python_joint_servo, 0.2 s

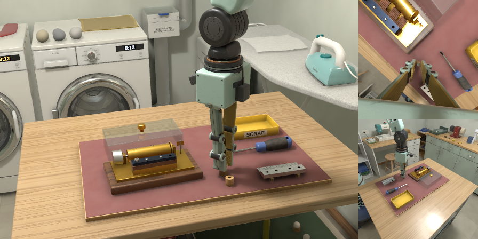R joints 47 35 124 0 21 0, 453 -453 57, 0 0 -100, -73 -68 0, 20. Torso joints 145. Camera 755 580 652, -17 -90 -41, -98 20 -3
arm.servo_j([0.819, 0.613, 2.167, -0.007, 0.360, 0.009])
arm.gripper.move(0.020)
torso.move(0.145)

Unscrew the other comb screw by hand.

arm.servo_j([0.819, 0.594, 2.164, -0.006, 0.382, 0.008])
